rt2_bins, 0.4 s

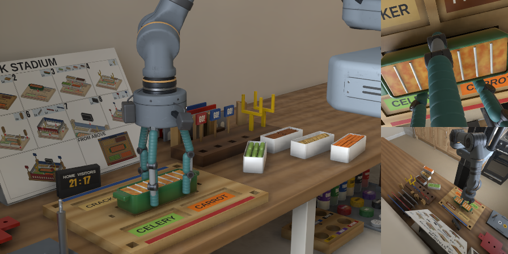R 440 270 42, -1 0 -100, 50 -86 0, 81. Base. Camera -331 960 456, 68 -68 -27, -71 -71 0

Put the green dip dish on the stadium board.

0 128 128 124 128 128 128 102 128 128 128
